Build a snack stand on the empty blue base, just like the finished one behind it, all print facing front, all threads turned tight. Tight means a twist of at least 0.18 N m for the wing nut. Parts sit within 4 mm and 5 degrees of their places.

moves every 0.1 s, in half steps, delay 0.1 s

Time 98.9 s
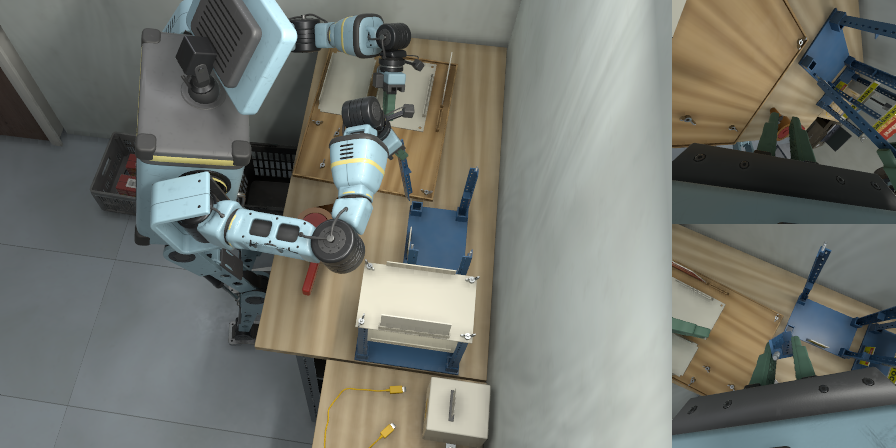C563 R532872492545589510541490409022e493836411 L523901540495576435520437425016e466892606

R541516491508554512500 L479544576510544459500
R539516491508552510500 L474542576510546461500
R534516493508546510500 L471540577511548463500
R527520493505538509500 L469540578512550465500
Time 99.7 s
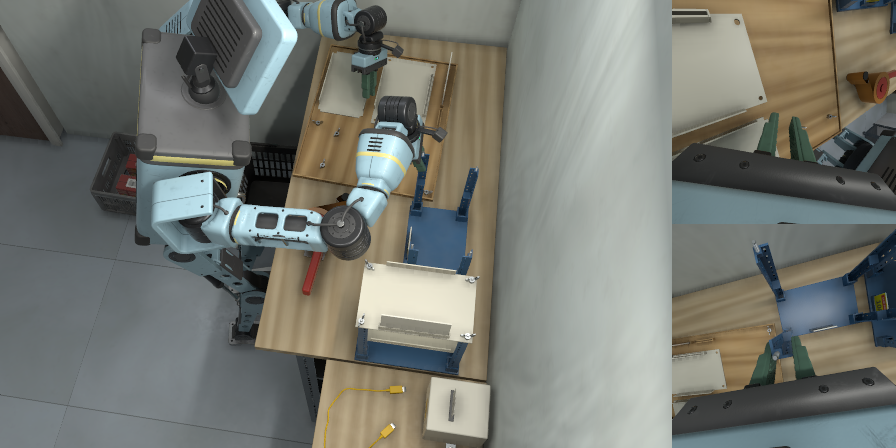C563 R544881489534594495486500401022e497840421 L510919573498586450436460434016e444894626

L450530573510554472500
L446530572508554474500
L441526570510556478500
L438524569510558478500
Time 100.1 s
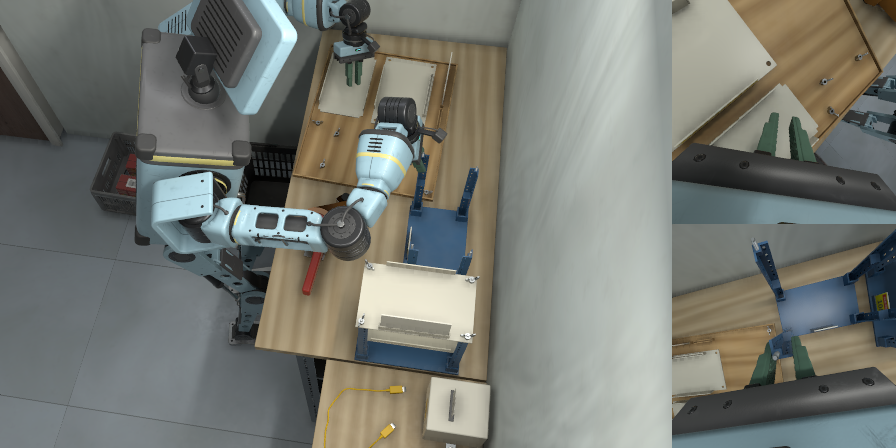C563 R544881489534594496486500401022e497840421 L498925589497590457409480464016e430889635

L435522565508558479500
L433518564506556481500
L438514556506550485500
L451510543504542488500
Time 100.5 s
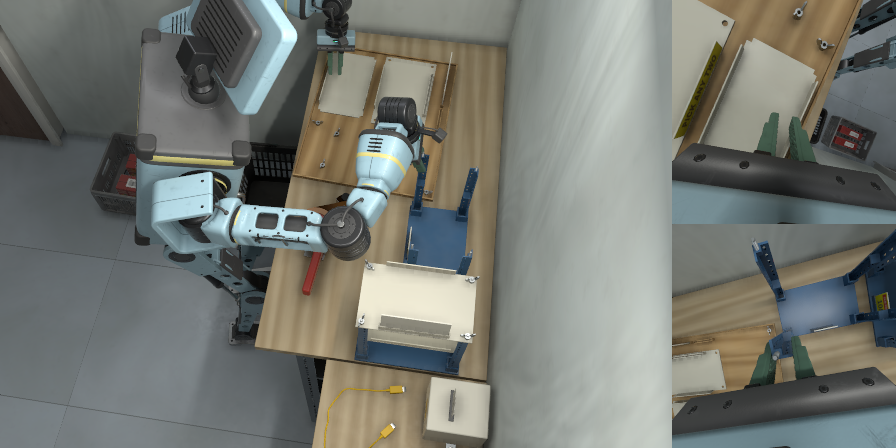C563 R544881489534594496487500401022e497840421 L484929603494593464400496505016e415879643

L469506527504528492500
L487502511501512497500
hold
hold
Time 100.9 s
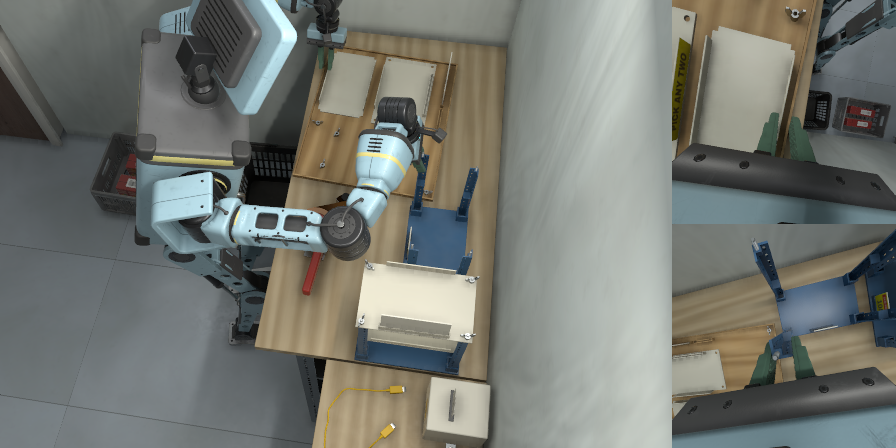C563 R544881489534594496487500401022e497840421 L479930608493594467402500522016e409870646

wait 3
R501502502
R501504504
R501506504
R501506504
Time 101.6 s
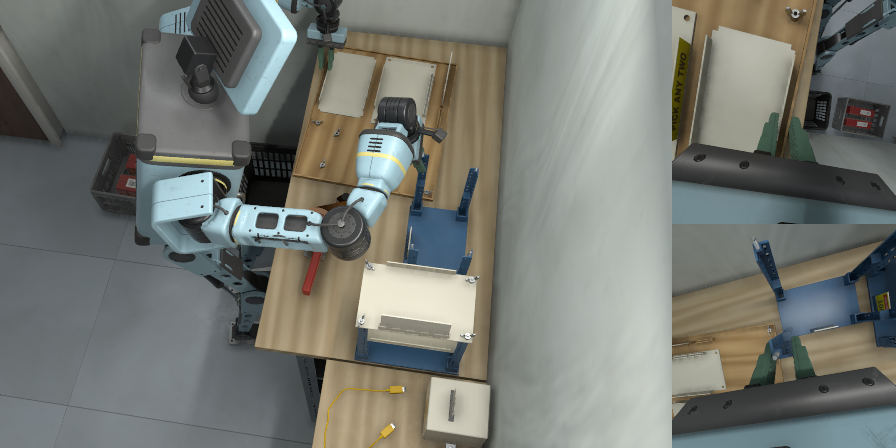C563 R545882490534594496487500401022e497841421 L479930608492594467402500521016e409871646

R501506502
R500506500
R499510498
R500512500
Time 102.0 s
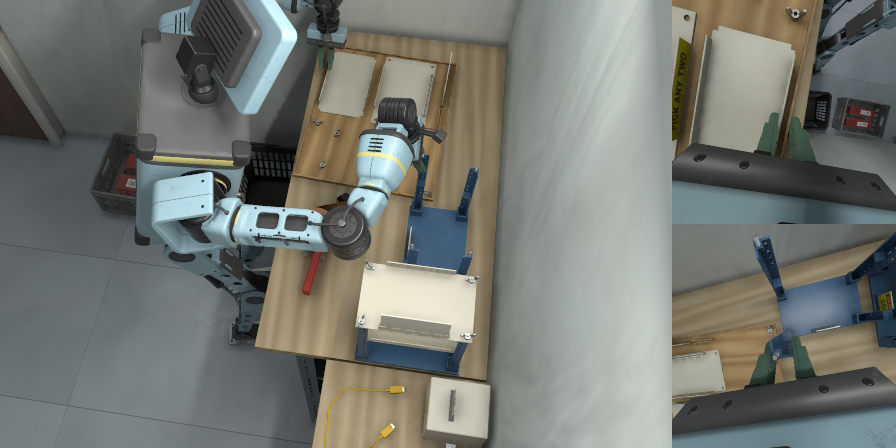C563 R545883490534594496487500401022e497841421 L479930608492594467402500521016e409871646

R500512500
R500508500
R500504500
hold
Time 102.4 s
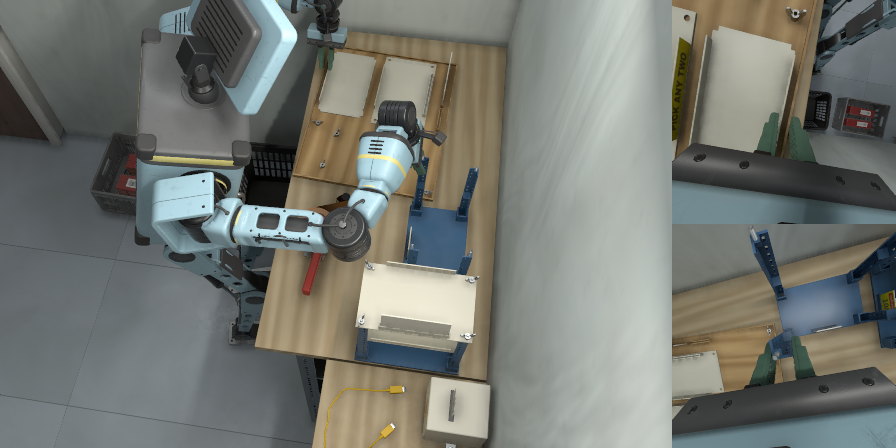C563 R545886490534594496487500401022e497843421 L479930608492594467402500521016e409871646

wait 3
R500506500
R500512500
R500518500
R500518500
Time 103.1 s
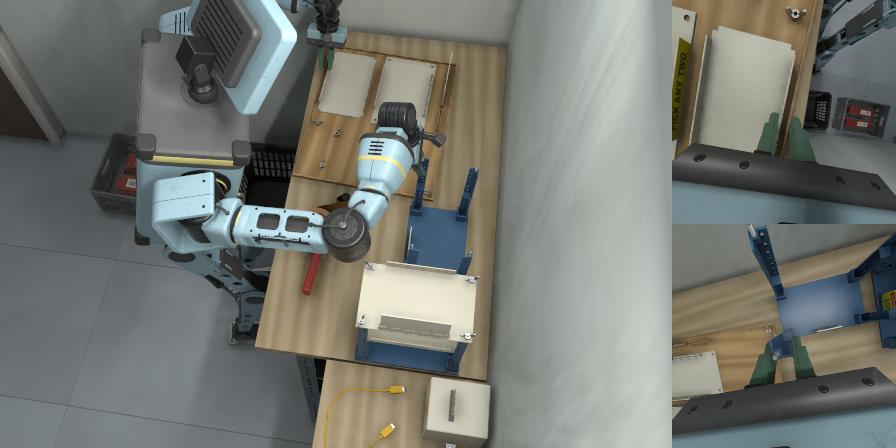C563 R545887490534594496487500401022e498843421 L479930608492594467402500521016e409871646

R500518500
R500516500500500500524
hold
hold
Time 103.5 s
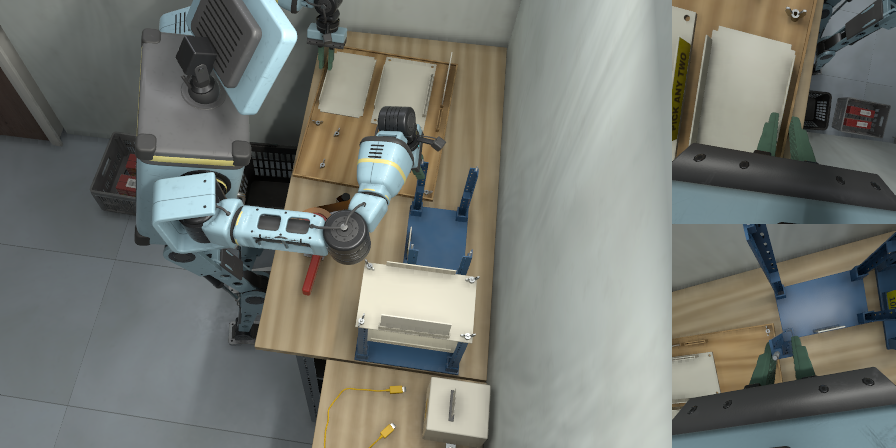C563 R545891490534594496487500401022e498846421 L479930608492594467402500521016e409871646

hold
R500498500
R500486500
R500470500
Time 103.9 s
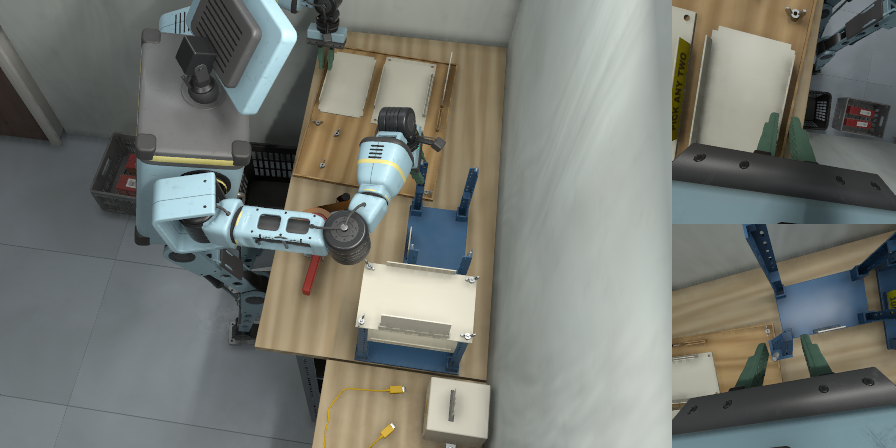C563 R545891490534594496487500401046e498846421 L479930608492594467402500521016e409871646

R498452501
R498440501
R499438498504494492500e492464488
R499446496507486483500
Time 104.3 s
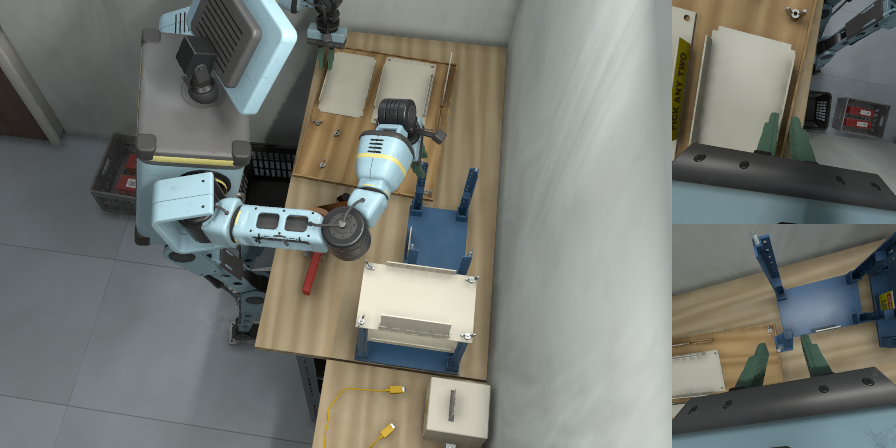C563 R545882490534594496487500401046e497841421 L479930608492594467402500521016e409871646

R498460492512476473500
R498470492517470463500
R496480493519466460500
R494480496520466460540
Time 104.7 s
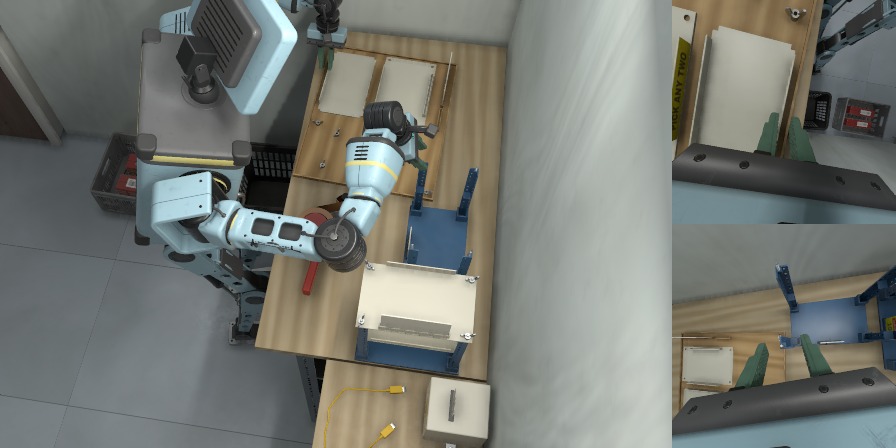C563 R544872489552585510504510401046e494839410 L479930608492594467402500521016e409871646

R492478496520466458540
R492478494520466458540
R489478493519464460540
R489478493519464460533
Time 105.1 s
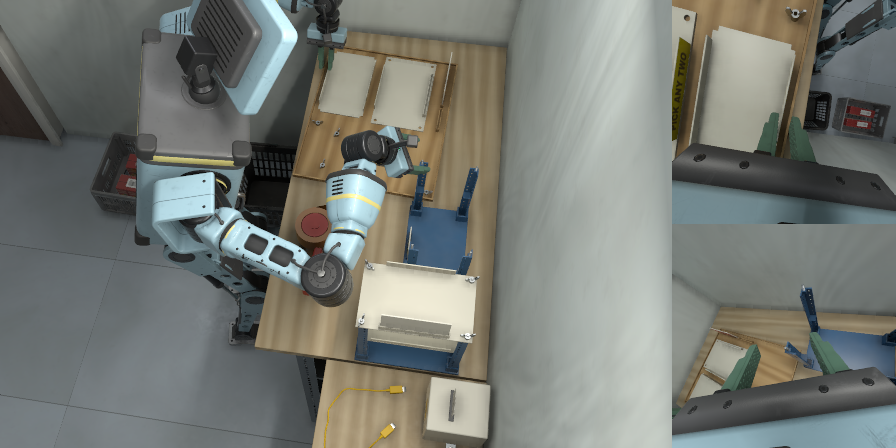C563 R543868488569562537533518407077e486846393 L479930608493594466402500521016e409871646

R490478495520466460500
R488478496519470462500e453532448
R490482495514476472500
R493488498508484480500
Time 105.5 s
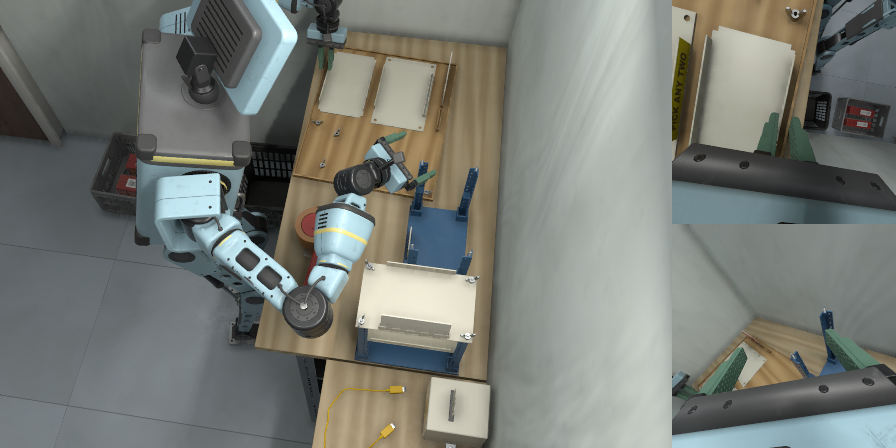C563 R540863486571535561560516422110e476854380 L479930608492594467402500521016e409871646

R496496501505492490500
hold
R500498500
hold
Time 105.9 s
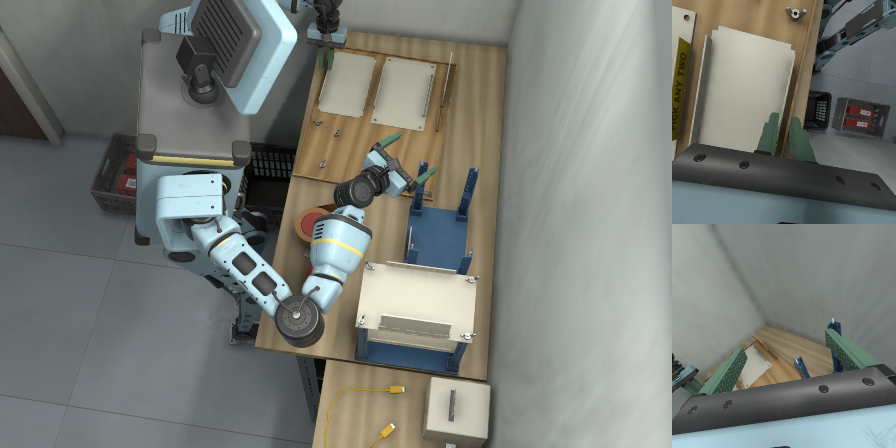C563 R539861486569526568567513427110e473856377 L479930608492594467402500521016e409871646

hold
hold
L501510496
L500520494
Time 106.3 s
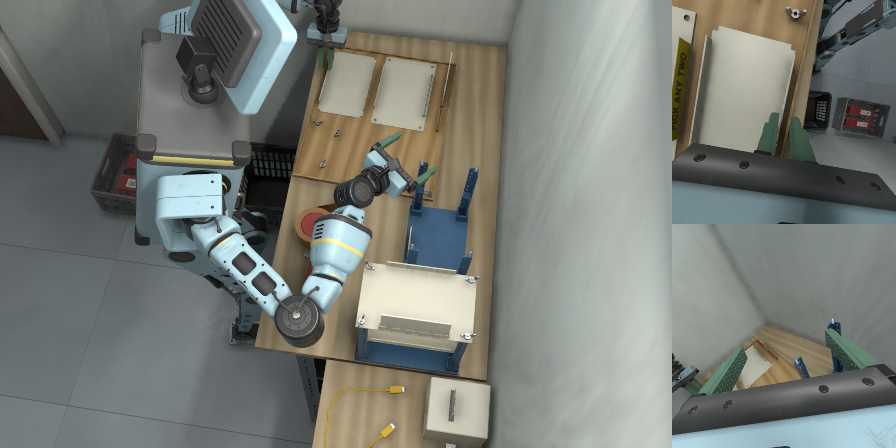C563 R539861486569526568567513427110e473856377 L479931608493594467402500521016e409871646

L500526494500498500500
L501528496
L499530498
L499528498
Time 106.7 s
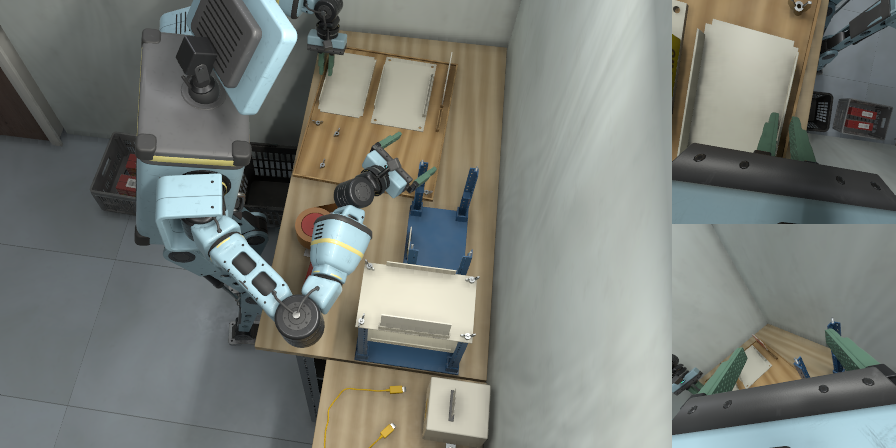C563 R539861486569526568567513427110e473856377 L479936606493594467402500521016e409873645

L500524500
L500520500
L500512500
hold
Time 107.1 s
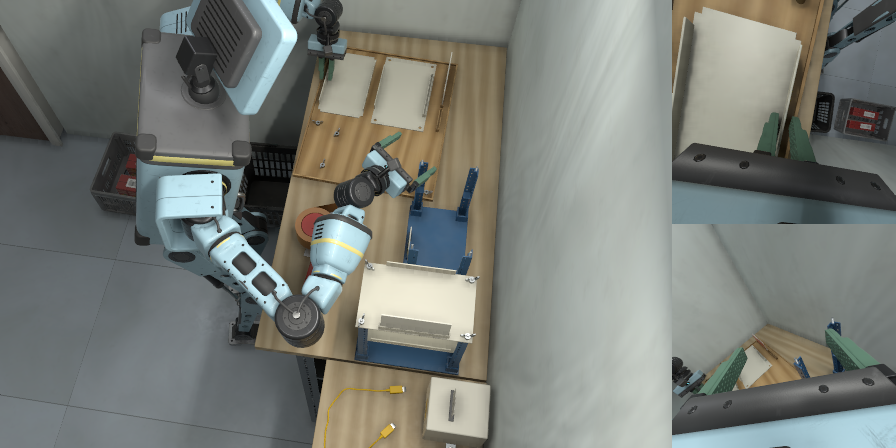C563 R539861486569526568567513427110e473856377 L479941606493594466402500521017e409876644

L500502500500500500483
hold
hold
hold
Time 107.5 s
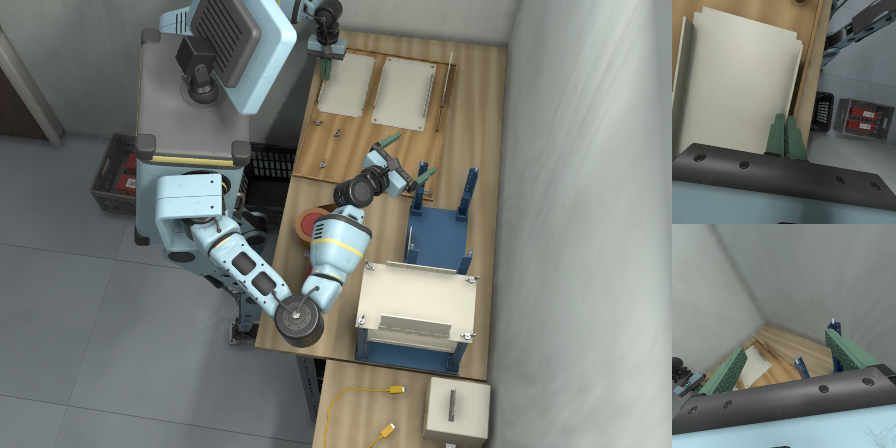C563 R539861486569526568567513427110e473856377 L478941606492594467402499521003e409876644

hold
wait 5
L504494499
L502482499
L502462499
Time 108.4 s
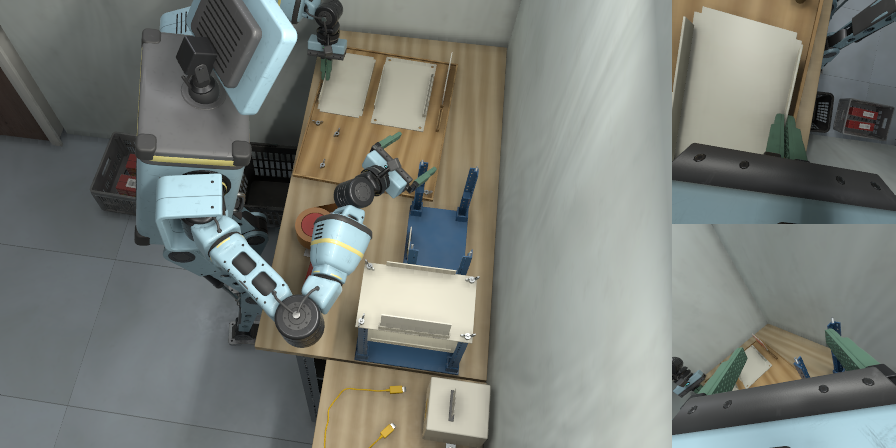C563 R539861486569526568567514427110e473856377 L479941606492594467402499521003e410876644

L502444499
L500426500
L501418502
L500434500
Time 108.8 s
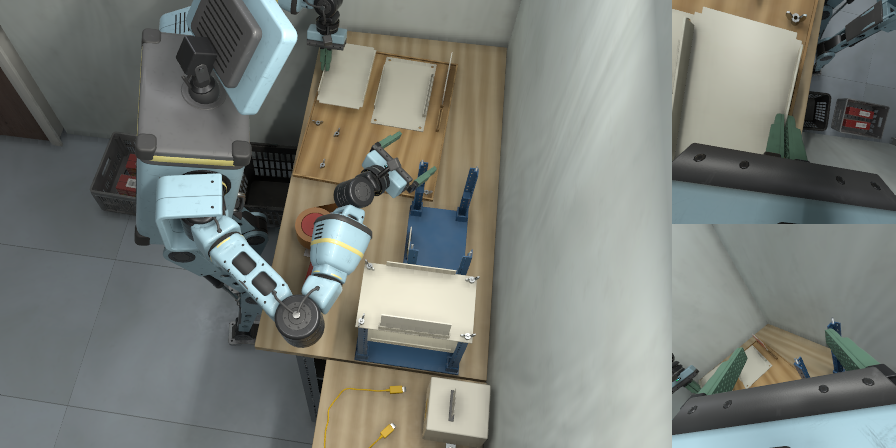C563 R539861486569526568567513427110e473856377 L479928606492594467402499521003e409871645

L502458499
L502480499
hold
hold
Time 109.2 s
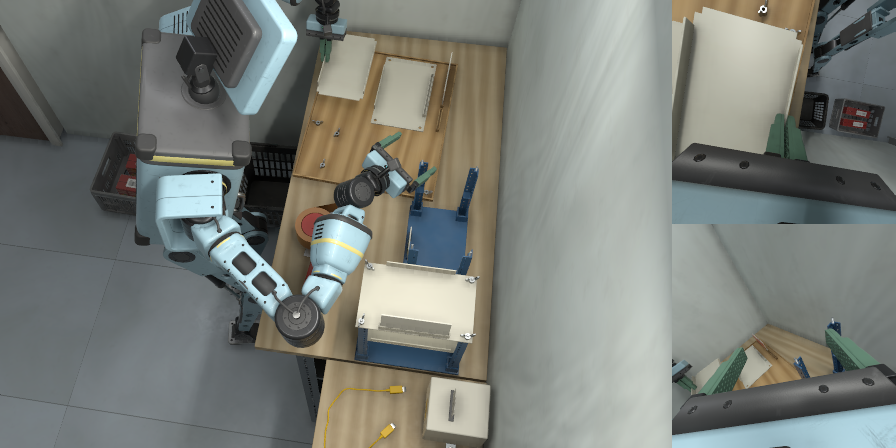C563 R539861486569526568567513427110e473856377 L479920606492594467402499521003e409867646

L500500500499500498500
hold
L500498500
L500498500499500498500 B500499499
B496495491
